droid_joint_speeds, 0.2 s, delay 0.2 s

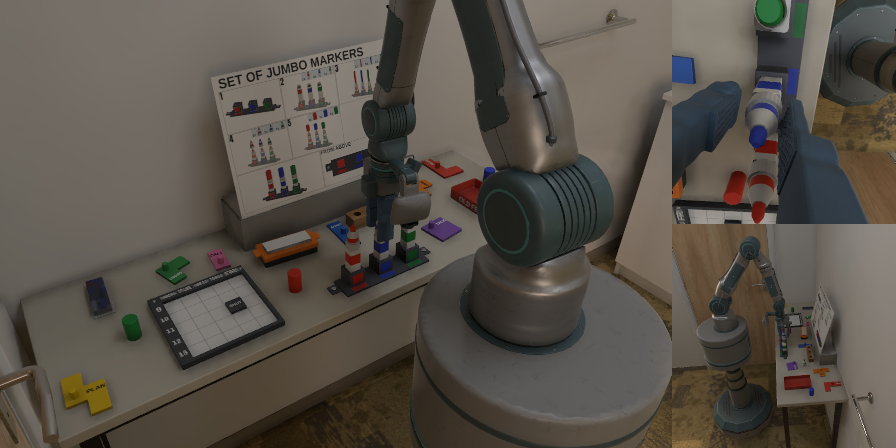R joints 17 30 135 2 15 -86, 387 -105 107, -1 1 -100, -92 40 1, 36. Torso joints 251. Base. Camera -233 610 784, 60 -56 -57, -70 -72 -2

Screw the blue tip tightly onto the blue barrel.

[0.07, 0.02, -0.06, -0.02, 0.05, -1.93, 0.60, 0.000, 0.000, 0.000, 0.00]
